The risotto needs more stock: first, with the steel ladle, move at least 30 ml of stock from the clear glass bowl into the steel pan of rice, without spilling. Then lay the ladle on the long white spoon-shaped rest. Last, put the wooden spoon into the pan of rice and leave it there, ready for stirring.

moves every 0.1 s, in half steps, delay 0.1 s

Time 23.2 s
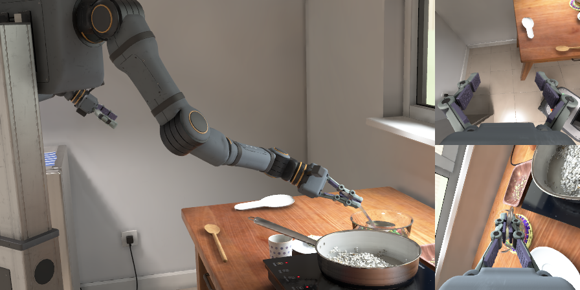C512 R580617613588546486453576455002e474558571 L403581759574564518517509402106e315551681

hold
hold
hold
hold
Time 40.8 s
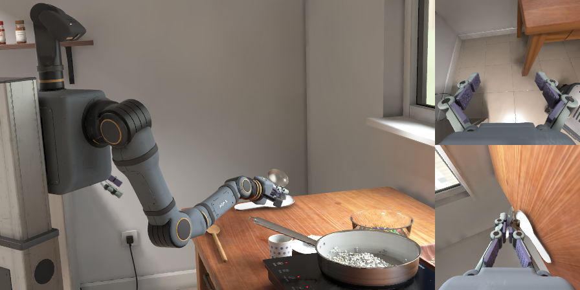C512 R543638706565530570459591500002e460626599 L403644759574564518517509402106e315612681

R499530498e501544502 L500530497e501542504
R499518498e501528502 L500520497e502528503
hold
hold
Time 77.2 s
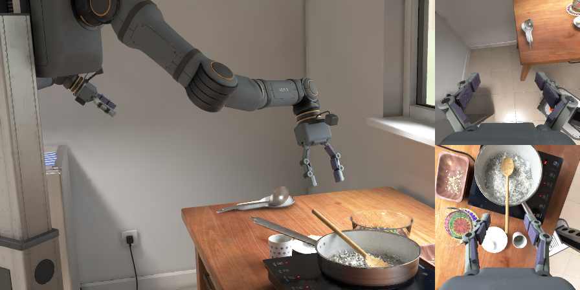C512 R559597598519591463411500455070e491533562 L403571759574564518517509402106e315541681

done
